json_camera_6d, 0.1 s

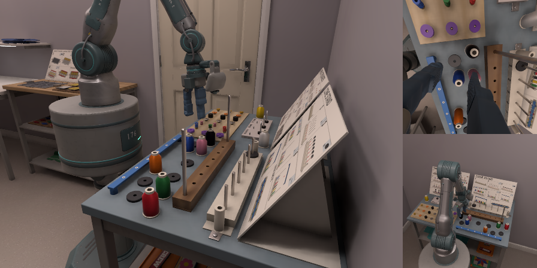R -4 -68 894, 9 96 27, 69 13 -71, 53. Base. Camera 395, 1 -93 -37
{"arm": {"position": [-0.004, -0.068, 0.894], "rotation": [0.720, -0.254, 0.646, 0.688, 0.134, -0.713], "gripper": 0.053}, "base": [0.000, 0.000, 0.000]}

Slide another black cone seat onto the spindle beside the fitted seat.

{"arm": {"position": [-0.013, -0.027, 0.919], "rotation": [0.734, -0.248, 0.633, 0.674, 0.147, -0.724], "gripper": 0.053}, "base": [0.000, 0.000, 0.000]}
